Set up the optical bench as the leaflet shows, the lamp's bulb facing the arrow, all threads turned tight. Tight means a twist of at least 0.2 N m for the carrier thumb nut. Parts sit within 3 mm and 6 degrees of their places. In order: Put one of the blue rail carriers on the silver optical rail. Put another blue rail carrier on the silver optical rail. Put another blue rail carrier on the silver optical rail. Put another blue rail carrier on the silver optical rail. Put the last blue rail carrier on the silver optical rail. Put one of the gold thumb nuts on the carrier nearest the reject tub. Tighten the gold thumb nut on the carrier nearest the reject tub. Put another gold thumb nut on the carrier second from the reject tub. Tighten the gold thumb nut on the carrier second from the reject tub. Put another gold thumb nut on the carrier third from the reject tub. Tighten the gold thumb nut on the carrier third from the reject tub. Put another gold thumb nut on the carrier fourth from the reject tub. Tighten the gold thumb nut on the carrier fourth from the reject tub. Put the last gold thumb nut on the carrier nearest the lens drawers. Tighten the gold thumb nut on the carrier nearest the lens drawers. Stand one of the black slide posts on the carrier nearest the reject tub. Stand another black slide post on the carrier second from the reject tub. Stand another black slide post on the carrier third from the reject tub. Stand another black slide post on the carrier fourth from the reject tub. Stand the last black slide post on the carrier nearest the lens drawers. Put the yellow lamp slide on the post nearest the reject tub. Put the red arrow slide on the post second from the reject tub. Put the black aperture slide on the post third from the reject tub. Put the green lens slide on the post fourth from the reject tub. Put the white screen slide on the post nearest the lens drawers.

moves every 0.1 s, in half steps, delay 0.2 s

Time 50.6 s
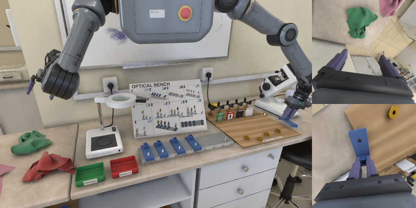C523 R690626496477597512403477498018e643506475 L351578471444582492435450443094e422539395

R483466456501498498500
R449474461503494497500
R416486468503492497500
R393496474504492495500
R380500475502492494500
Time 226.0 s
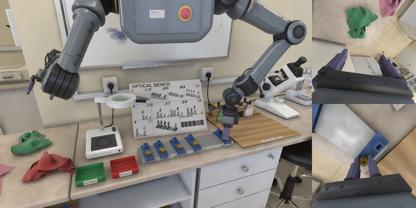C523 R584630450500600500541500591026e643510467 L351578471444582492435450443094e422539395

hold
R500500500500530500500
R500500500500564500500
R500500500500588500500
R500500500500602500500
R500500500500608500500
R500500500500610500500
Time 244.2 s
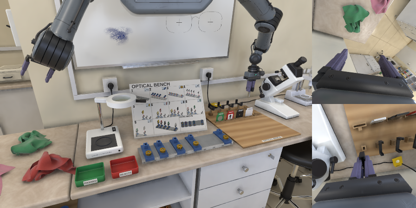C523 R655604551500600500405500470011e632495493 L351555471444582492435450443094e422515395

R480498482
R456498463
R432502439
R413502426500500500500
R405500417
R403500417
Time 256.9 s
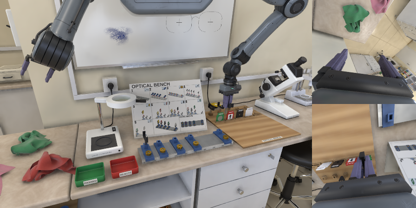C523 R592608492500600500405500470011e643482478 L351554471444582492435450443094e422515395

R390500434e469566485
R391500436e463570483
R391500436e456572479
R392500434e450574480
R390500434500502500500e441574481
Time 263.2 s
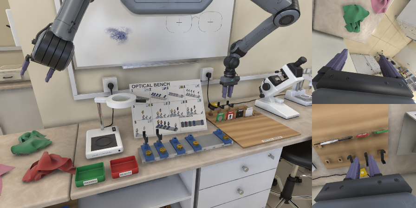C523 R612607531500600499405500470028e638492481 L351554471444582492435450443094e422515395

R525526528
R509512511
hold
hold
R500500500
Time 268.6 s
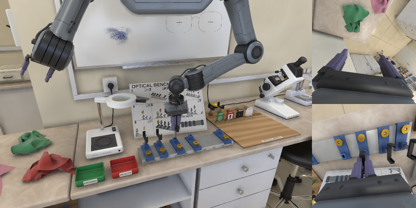C523 R520613445500600500404500471011e602528465 L351554471444582492435450443094e422515395

hold
R500508500
R500518500
R499518498
R500514500
R499516502
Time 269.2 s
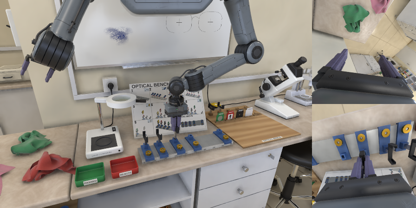C523 R520615445500600500404500471011e601528464 L351554471444582492435450443094e422515395

R500518500
R500522500
R500520500
R502516501
hold
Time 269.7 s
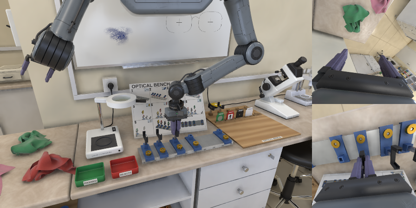C523 R519620445500600500404500471011e600529462 L351554471444582492435450443094e422515395

hold
hold
R502494501
R502476501
R502464501
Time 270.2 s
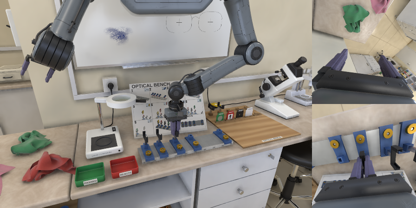C523 R519620445500600500404500471011e600529462 L351554471444582492435450443094e422515395

R502464501
R502478501
hold
hold
hold
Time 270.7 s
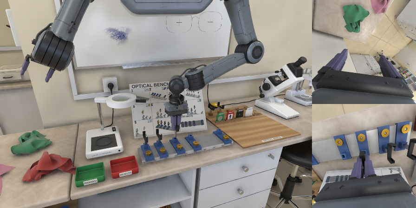C523 R520613445500600500404500471011e602528465 L351554471444582492435450443094e422515395

hold
R499508502
R498518501499500502500
R498518499
R502514501
R501516502
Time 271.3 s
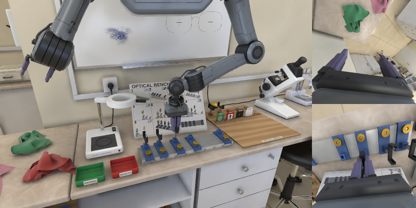C523 R520616445499600499404499471011e601528463 L351554471444582492435450443094e422515395

R499520502
R499522502
R499520502
R501512502
R501510502
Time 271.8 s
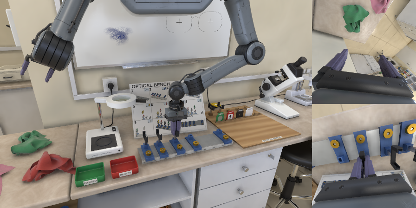C523 R519620445499600499404499471011e601528461 L351554471444582492435450443094e422515395

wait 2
R501494502
R501476502
R501462502
R501464502
R499478502
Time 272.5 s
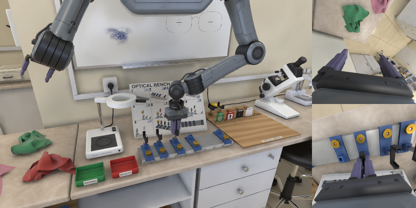C523 R520617445499600499404499471011e602528462 L351554471444582492435450443094e422515395

hold
hold
hold
R500510500
R498518499
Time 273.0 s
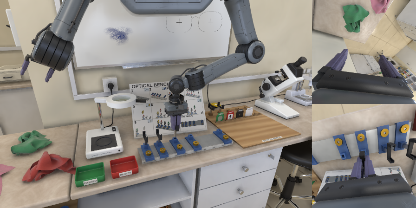C523 R520613446499600500404499471011e602528464 L351554471444582492435450443094e422515395

R498516499
R500514500
R500516500
R499520502e497502497
R499522502e495502496
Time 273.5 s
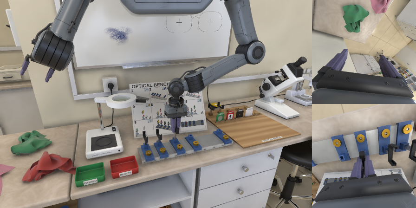C523 R520617445499600499404499471011e601528461 L351554471444582492435450443094e422515395

R499520502e495502495
R499514502500500500500e497502497
hold
hold
hold
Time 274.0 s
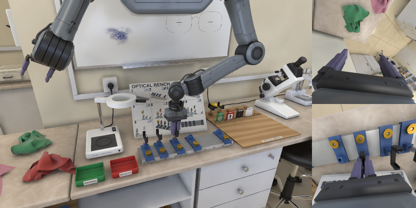C523 R519620445499600499404499471011e600529461 L351554471444582492435450443094e422515395

R499492502
R499476502
R499464502
R499464502
R499478502
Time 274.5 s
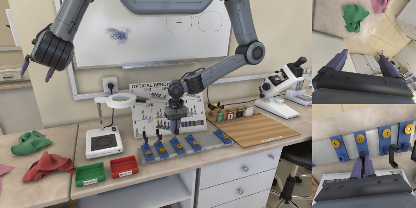C523 R519616445499600499404499471011e601528462 L351554471444582492435450443094e422515395

hold
hold
R500500500
hold
R502508501
R504516501
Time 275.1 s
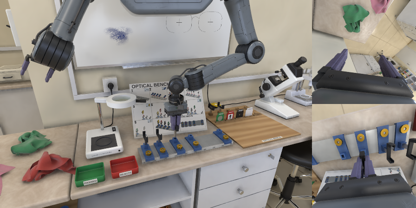C523 R519613446499600499404499471011e602528464 L351554471444582492435450443094e422515395

R504518501499500502500
R501514498
R502518501
R501522502
R501522502
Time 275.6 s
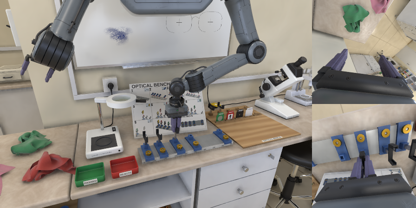C523 R520617445498600499404498471011e602528461 L351554471444582492435450443094e422515395

R501520502
R501512502
hold
hold
R503510503501500498517
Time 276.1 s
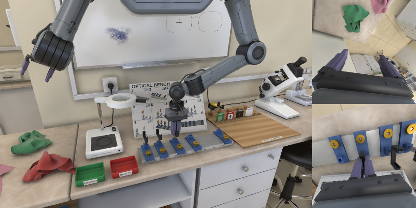C523 R520620445498600499404498471011e601528460 L351554471444582492435450443094e422515395

hold
hold
hold
hold
hold
R498488499
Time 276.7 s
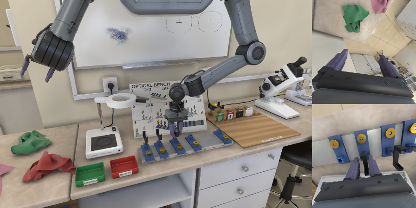C523 R520622446499600499404499471028e601528460 L351554471444582492435450443094e422515395

R500468500
R501450502
R503438503
R522444519
R555462547
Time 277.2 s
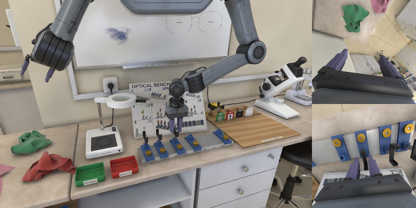C523 R520615446499600499404499471028e602528462 L351554471444582492435450443094e422515395

R580480570
R588492577e585438455
R587500576
R588502579
R590500577e542452468
